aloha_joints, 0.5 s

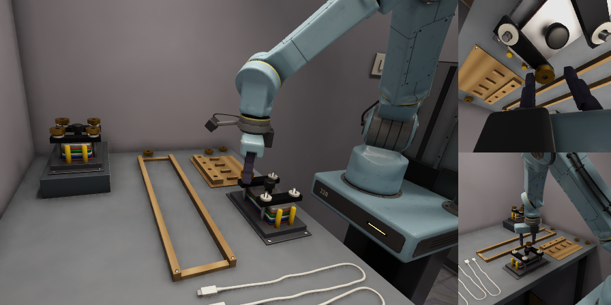R joints -37 35 -50 119 26 50 157, 488 -5 87, 0 -1 -100, 48 88 -1, 43. Torso joints 516. Camera 769 461 318, -42 -84 -34, -91 41 11
[-0.642, 0.615, -0.869, 2.085, 0.456, 0.880, 2.741, 0.60, 0.516]

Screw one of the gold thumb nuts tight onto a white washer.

[-0.443, 0.553, -0.610, 2.035, 0.266, 0.811, 2.074, 0.60, 0.516]
